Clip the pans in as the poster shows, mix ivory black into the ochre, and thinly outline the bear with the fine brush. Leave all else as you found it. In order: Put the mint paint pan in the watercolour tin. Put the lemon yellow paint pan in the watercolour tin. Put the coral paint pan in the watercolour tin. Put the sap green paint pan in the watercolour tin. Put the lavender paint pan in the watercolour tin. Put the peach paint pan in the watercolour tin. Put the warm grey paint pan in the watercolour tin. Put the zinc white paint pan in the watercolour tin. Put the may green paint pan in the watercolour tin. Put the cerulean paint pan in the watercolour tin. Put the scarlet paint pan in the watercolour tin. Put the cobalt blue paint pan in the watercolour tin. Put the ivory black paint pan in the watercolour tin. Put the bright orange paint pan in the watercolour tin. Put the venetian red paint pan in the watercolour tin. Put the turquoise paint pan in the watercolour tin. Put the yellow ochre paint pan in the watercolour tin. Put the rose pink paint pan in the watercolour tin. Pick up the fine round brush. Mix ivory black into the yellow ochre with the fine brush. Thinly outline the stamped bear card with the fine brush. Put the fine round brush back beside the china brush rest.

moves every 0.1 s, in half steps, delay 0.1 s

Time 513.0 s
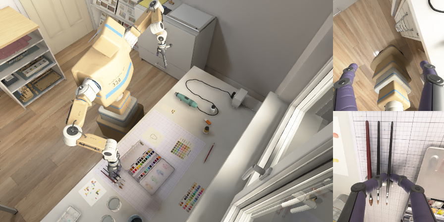C557 R431846355497598482559516579002t500491646i500510646e386755378 L500807572500600500546500411126t500575646i500426647e488728624

R499496503t500496500i500503500
Ri500503500
Rt500498500
Rt500499500
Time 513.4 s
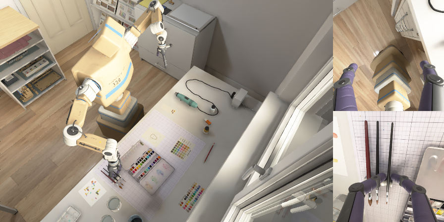C557 R431846355497598483559516579010t500486646i500513646e386755378 L500807572500600500546500411126t500575646i500426647e488728624

hold
hold
R499492503
R501486504
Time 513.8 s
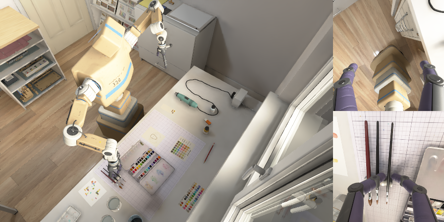C557 R431846355497598483559516579011t500486646i500514647e386755378 L500807572500600500546500411126t500575646i500426647e488728624

R501478504
R501468504t500498500i500502500
R498460505503500497500
R495452504506500493500t500496500i500504500
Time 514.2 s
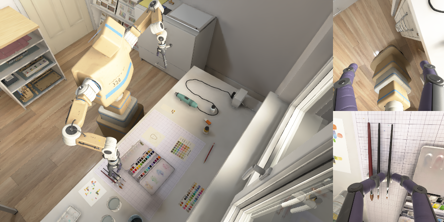C557 R431841356497598483559516579013t500485646i500515647e385754378 L500807572500600500546500411126t500575646i500426647e488728624

R490440502509500494500
R488430503510498494500t500495500i500505500e476474505
R488428503509498494500e480458508
R490430502509500494500t500496500i500504500e483450511
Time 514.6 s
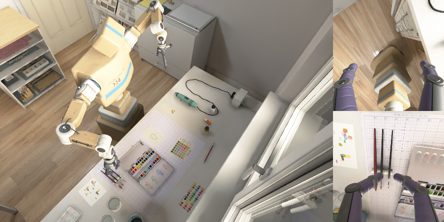C557 R430829356503599489559507580022t500480646i500519647e380752379 L500807572500600500546500411126t500575646i500426647e488728624

R493446503509500494500e493460509
R496468501
hold
hold
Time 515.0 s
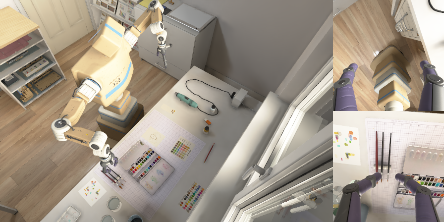C557 R429820357506600493559502581028t500477646i500522647e376745381 L500807572500600500546500411126t500575646i500426647e488728624

hold
hold
hold
hold
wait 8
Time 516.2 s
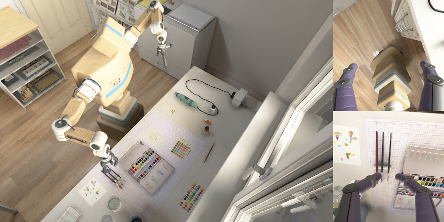C557 R429821357506600493559502581028t500477646i500522647e377745381 L500807572500600500546500411126t500575646i500426647e488728624

hold
hold
hold
hold
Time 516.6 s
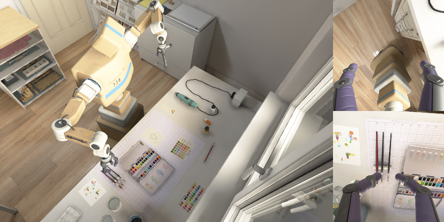C557 R429821357506600493559502581028t500477646i500522647e377745381 L500807572500600500546500411126t500575646i500426647e488728624

done
